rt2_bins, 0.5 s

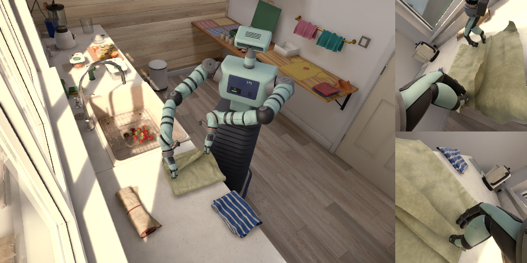R 644 -185 925, 4 -3 -100, 67 74 0, 25, tips 12 20 104, 18 58 105, 3 58 106. L 439 -68 967, 1 1 -100, -97 -23 -1, 0, tips 14 -37 103, 17 -48 105, 4 -44 104. Base. Camera 1442 237 2063, -70 -26 -67, -39 92 6

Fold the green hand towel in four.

0 128 128 128 128 128 128 221 128 133 128 128 120 129 128 121 128 128 128 128 128 128 128 255 128 128 128 128 128 128 128 128 128 128 128 128
